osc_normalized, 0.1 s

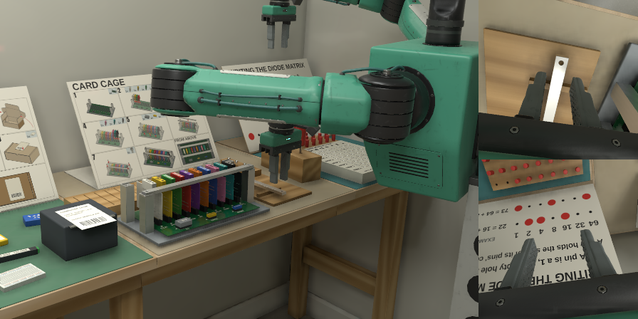R 683 -363 347, 0 0 -100, 21 98 0, 50. L 416 36 61, 0 -1 -100, 18 98 -1, 28. Base. Camera -333 1298 549, 54 -79 -29, -82 -58 3

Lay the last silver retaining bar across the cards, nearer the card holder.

[0.000, 0.000, 0.000, 0.000, 0.000, 0.000, 0.08, -0.003, 0.007, -0.029, 0.001, 0.002, -0.014, 0.49, 0.000, 0.000, 0.000]
